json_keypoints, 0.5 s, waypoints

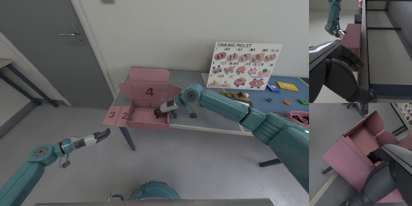R 500 -75 778, 8 -3 -100, 9 100 -2, 90, tips 15 -5 124, 21 98 126, 5 101 125. L 419 279 748, 75 -26 -61, 3 93 -36, 55, tips 15 -12 124, 21 -82 125, 4 -82 125. Base. Camera 174 -1 1284, 65 -1 -76, -2 -100 0
{"right": {"points": [490.1, -71.0, 897.5, 494.7, -129.7, 779.3, 504.7, -20.1, 776.6], "thumb": [14.7, -5.3, 124.0], "index": [20.6, 98.4, 125.9], "middle": [4.8, 101.0, 125.1]}, "left": {"points": [329.0, 309.9, 820.7, 420.4, 314.0, 734.6, 418.0, 244.0, 761.3], "thumb": [15.3, -11.9, 124.3], "index": [21.1, -81.8, 125.3], "middle": [3.8, -81.7, 124.8]}, "base": [0.0, 0.0, 0.000]}

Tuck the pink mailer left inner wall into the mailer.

{"right": {"points": [489.7, -68.6, 886.3, 492.3, -131.8, 770.7, 502.5, -23.3, 763.2], "thumb": [14.8, -4.9, 124.0], "index": [20.7, 101.6, 124.7], "middle": [6.4, 96.3, 126.2]}, "left": {"points": [372.4, 301.8, 784.5, 468.9, 307.4, 704.1, 467.3, 237.8, 732.5], "thumb": [15.4, -12.2, 124.3], "index": [20.5, -82.2, 125.4]}, "base": [0.0, -0.1, 0.000]}
